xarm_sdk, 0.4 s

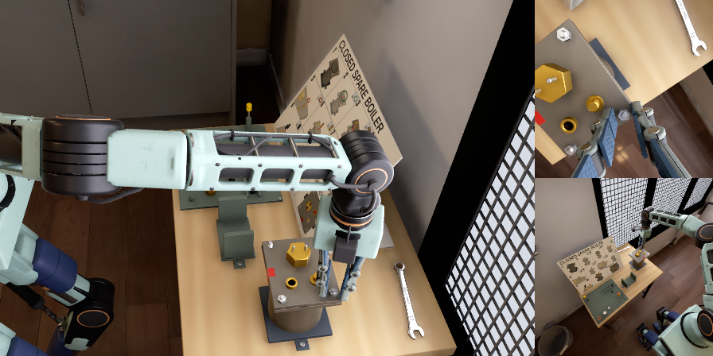R 648 -175 939, 0 0 -100, 97 -26 0, 22. Base. Camera 458 -718 1735, 8 71 -70, 100 -7 5
arm.set_servo_cartesian([648.0, -175.5, 939.1, 179.9, 0.0, 75.2])
arm.set_gripper_position(137)
base.move(0.0, 0.0, 0.0)

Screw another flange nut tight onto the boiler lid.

arm.set_servo_cartesian([647.8, -175.6, 938.3, 179.9, -0.1, 124.8])
